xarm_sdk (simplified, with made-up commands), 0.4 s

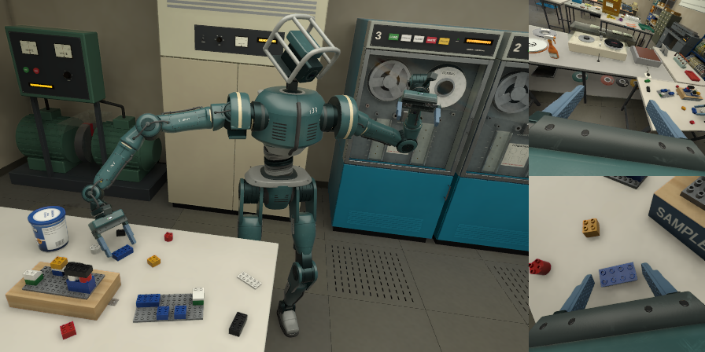R 299 -635 31, 45 43 -78, 69 -72 0, 84. L 330 356 513, 80 -42 -43, -45 -89 3, 110. Base. Camera 1333 -388 818, -87 20 -44, 19 98 7
right.set_servo_cartesian([298.6, -634.8, 30.6, 179.7, -38.4, 43.9])
right.set_gripper_position(650)
left.set_servo_cartesian([330.2, 356.1, 513.1, 175.9, -64.4, -23.4])
left.set_gripper_position(850)
base.move(0.0, 0.0, 0.0)

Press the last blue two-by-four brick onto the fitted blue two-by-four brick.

right.set_servo_cartesian([301.9, -631.8, 21.6, 179.6, -38.3, 43.8])
left.set_servo_cartesian([330.3, 356.0, 513.1, 175.9, -64.4, -23.4])
